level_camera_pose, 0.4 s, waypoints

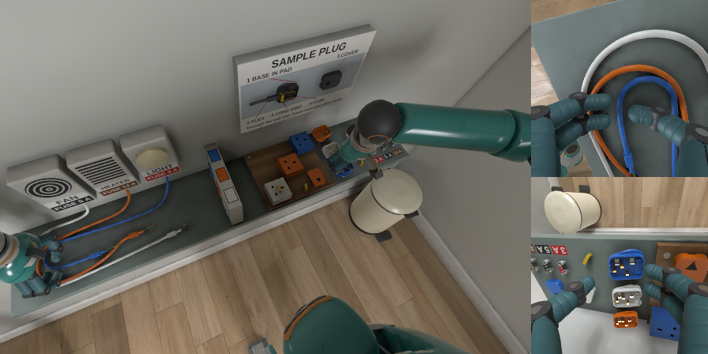R 250 566 366, 14 95 26, -89 24 -39, 55, tips 0 -37 145, 12 35 146, -12 35 146. L -436 627 99, 0 100 0, -15 0 99, 17, tips 0 18 129, 12 -16 130, -12 -16 130. Base. Camera 633, 4 88 48, 100 -5 0
R562642341514595526411524461055t500500500i500500500m500500500 L391657275500600500485500599017t500500500i500500500m500500500 B500500500

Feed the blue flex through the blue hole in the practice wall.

R563641341514595526411524461056 L391658274500600500485500599012t500495500i500504500m500504500
